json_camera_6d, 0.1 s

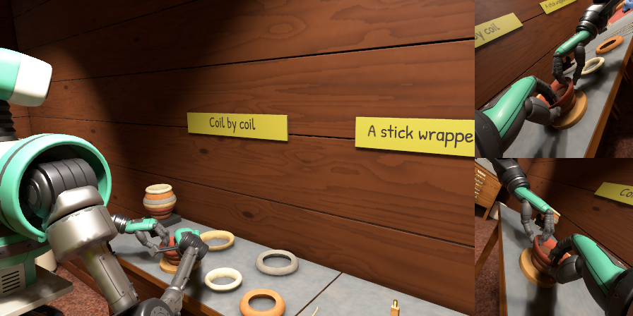R -181 307 1117, -14 73 67, -23 -68 69, 7, tips 15 36 123, 24 58 124, 6 59 124, -10 42 56, -22 41 51. L -253 299 1161, 55 81 21, -83 56 2, 7, tips 16 -36 123, 23 -59 125, 6 -58 125, -10 -43 56, -22 -42 51. Base. Camera 584, -4 -98 -20
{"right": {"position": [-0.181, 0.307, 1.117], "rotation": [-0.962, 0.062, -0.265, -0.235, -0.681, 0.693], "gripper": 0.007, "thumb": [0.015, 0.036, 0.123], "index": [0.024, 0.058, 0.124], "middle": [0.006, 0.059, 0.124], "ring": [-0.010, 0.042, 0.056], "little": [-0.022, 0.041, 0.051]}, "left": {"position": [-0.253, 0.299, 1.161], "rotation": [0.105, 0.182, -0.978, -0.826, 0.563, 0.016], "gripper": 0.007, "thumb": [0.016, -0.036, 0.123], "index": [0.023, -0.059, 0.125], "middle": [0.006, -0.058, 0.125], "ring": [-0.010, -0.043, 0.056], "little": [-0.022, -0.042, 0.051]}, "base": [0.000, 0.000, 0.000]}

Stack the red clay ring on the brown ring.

{"right": {"position": [-0.182, 0.306, 1.117], "rotation": [-0.962, 0.063, -0.264, -0.235, -0.682, 0.693], "gripper": 0.000, "thumb": [0.017, 0.049, 0.118], "index": [0.022, 0.052, 0.122], "middle": [0.006, 0.053, 0.122], "ring": [-0.010, 0.043, 0.056], "little": [-0.022, 0.042, 0.051]}, "left": {"position": [-0.253, 0.300, 1.162], "rotation": [0.106, 0.183, -0.977, -0.827, 0.562, 0.016], "gripper": 0.000, "thumb": [0.016, -0.049, 0.118], "index": [0.022, -0.052, 0.122], "middle": [0.006, -0.052, 0.122], "ring": [-0.011, -0.043, 0.056], "little": [-0.021, -0.041, 0.051]}, "base": [0.000, 0.000, 0.000]}
